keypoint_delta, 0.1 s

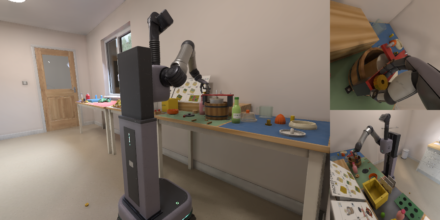R 327 54 1295, -1 100 0, 83 0 -56, 37, tips 13 14 104, 19 64 105, 5 64 105, -8 34 55. Base. Camera 998, -1 15 99, 100 3 0

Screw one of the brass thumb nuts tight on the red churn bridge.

R500499500495500466506500535t500500500i500499500m500500500r500500500 B500500500
